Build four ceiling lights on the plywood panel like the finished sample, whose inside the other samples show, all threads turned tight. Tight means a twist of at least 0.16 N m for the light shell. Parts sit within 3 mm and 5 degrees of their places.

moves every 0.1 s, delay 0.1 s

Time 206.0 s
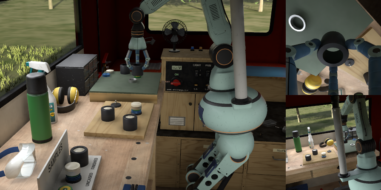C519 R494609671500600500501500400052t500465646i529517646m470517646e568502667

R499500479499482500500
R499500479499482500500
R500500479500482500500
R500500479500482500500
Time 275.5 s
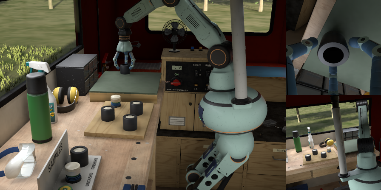C519 R476626741500600500488500401066t500459646i535520646m464520647e539524697

Rt500505500i496498500m505497500
Rt500505500i496498500m505497500
Rt500505500i496497500m505497500
Rt500502500i498498500m503498499
Rt500506498i492495498m509495497
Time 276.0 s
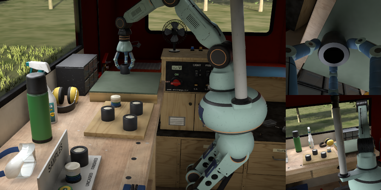C519 R476626741500600500488500401055t500465647i531518647m470517647e539524697

Rt500511496i486492495m515491494
R500499500t500512496i484491494m516491494
R500495500
R500489499
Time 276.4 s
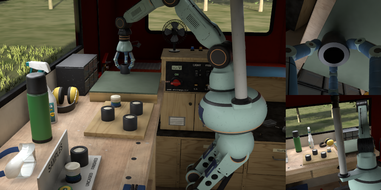C519 R476626741500600500488500401052t500466646i530518646m471517646e539524697

R500480493500497500500
R499474485500493500500
R499476474500488500500
R498480465499484500500
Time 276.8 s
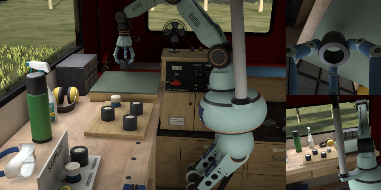C519 R475617737500600501496500400052t500466646i530518646m471517646e542521694

R498485462499483499500
R498489462500483499500
R498492462500482500500
R497494461499482500500
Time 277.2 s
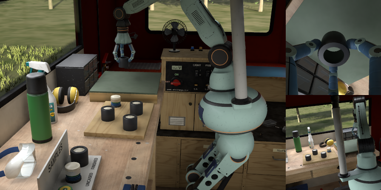C519 R474611720500600501522501402052t500466646i530518646m471517646e545515685

R497496461499482500500
R498497461500482500500
R498497462500483500500
R498498462499483500500
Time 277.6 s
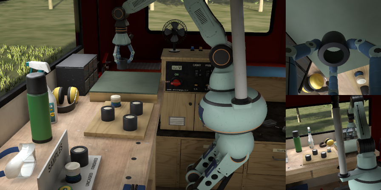C519 R473609703500600501548501412052t500466646i530518646m471517646e548512678

R498499462499482500500
R498499462499482500500
R498499461499483500500
R497500461500483500500i486490495m515492495
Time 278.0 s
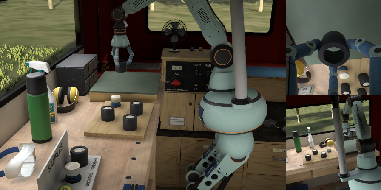C519 R472609686500600500569500428052t500466646i530518646m471517646e550510673

R497501461500482500500
R498501461499482500500
R498502461499482500500
R498502462500483500500
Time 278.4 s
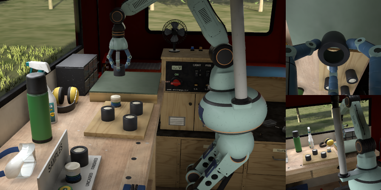C519 R471609669500600500586500449052t500466646i530517646m471517646e550510667

R498503461500482500500
R498503461499482499500
R498505461499482499500
R497506462499483500500
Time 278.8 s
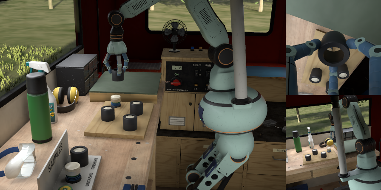C519 R470610654501600500596500471052t500466646i530517646m471517646e548511662

R498509462499483501500
R498512464500484500500
R499514473500487500500
R499517482499492500500
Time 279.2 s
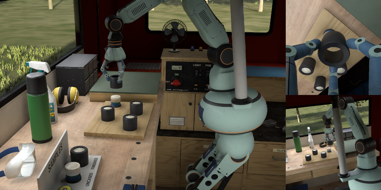C519 R469614638500600501600500497052t500466646i530517646m471517646e544514656

R500514492499496500500
R500509498
R500504500
hold
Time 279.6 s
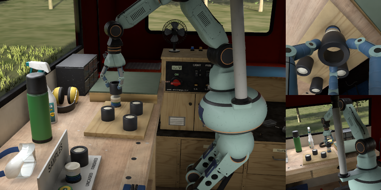C519 R469620633501600500600499505052t500466646i530517646m471517646e541516654

hold
R499503500
R498506499
R499509499
R500510500
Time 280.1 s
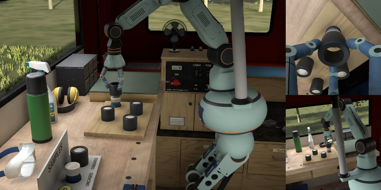C519 R468622633500600500600500505052t500466646i530517646m471517646e541517654

R500511500
R500511500
R500514500
R500517500
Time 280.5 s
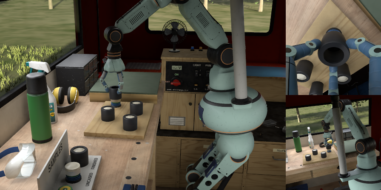C519 R468626632500600500600500505052t500466646i530517646m471517646e539518653

R500517500
R500513500
R500509500
R500506500
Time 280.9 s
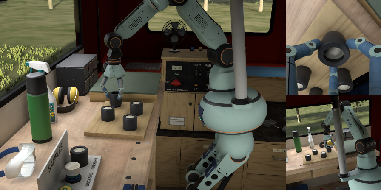C519 R468633632500600500600500505052t500466646i530517646m471517646e536521652

hold
hold
R499502500500523500500
R499501500500546501500
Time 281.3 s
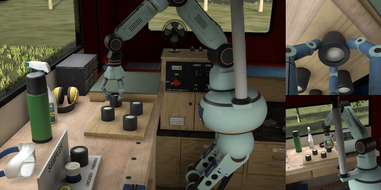C519 R468634633500600500600500505052t500467646i530518646m471517646e535521652

R500501500500554501500i485491495m513490495
R500501500500555500500
R500501500500555500500
R500501499500556500500
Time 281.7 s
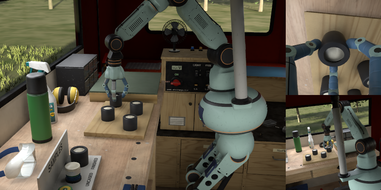C519 R468634633500600500577500436052t500466646i531517646m471517646e536521652

R500501499500554500500
R500501499500555500500
R500501499500555501500
R500501499500555501500
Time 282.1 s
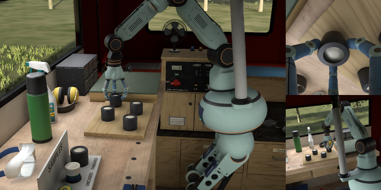C519 R468634633500600500503500400052t500465646i530517646m471516646e535521652

R500501499500555501500
R499501499499555500500
R500501499499555500500i486493495m514493495
R500501499500554501500
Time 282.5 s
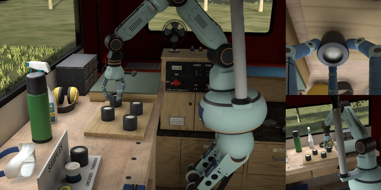C519 R468635633500600500436500423052t500465646i530516646m471515646e535521652

R500501499500555501500
R499500499500555500500
R499500499500555500500
R499500499500555501500
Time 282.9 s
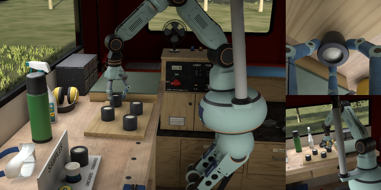C519 R468635633501600500400501505052t500465646i529517646m470515646e535521652

R499500499500555501500
R499500499500555501500t500513496i488491496m516494495
R499500499500555501500
R499500499500554501500
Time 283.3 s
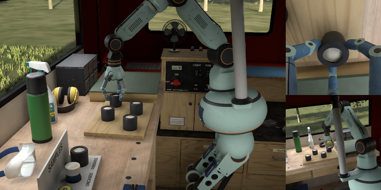C519 R468635633501600500437500577052t500465646i529517646m470516646e535521652

R499500499500555501500
R499500499500554500500
R499500499500555500500
R498500499501555500500
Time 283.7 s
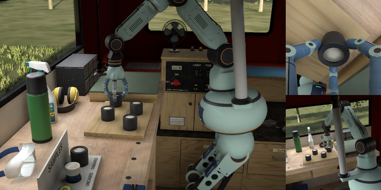C519 R469635633500600500513500599052t500466646i530517646m471517646e536521652

R499500499501554500500
R499500500500551501500t500508498i489493497m511493497
R499500500500532501500t500503499i496497499m503497499
R499500500500510500500t500499500i501500500m499500500
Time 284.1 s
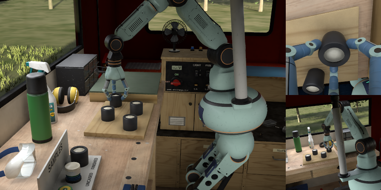C519 R468635632500600500582500558052t500467646i530518646m471518646e536521652

Rt500497500i502501500m497501500
R499500500500500500500t500496500i503501500m497502500
Ri502501500m498501500
hold
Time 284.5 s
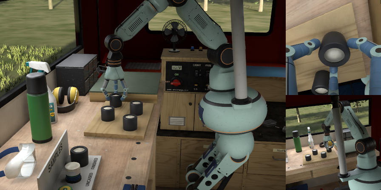C519 R468635633500600500587500550058t500464646i532519646m468519647e535521652

Rt500499500m498500500
R501500500500496500500t500499501
R500500500500477500500t500499501i501500500
R500500500500456500500
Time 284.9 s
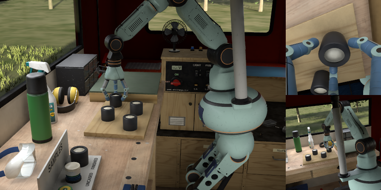C519 R468635632500600500585500552062t500462646i534520646m466520647e535521652

R500500500500447499500t500499500
R500500500500445499500
R500500500500446500500
R500500500500445500500
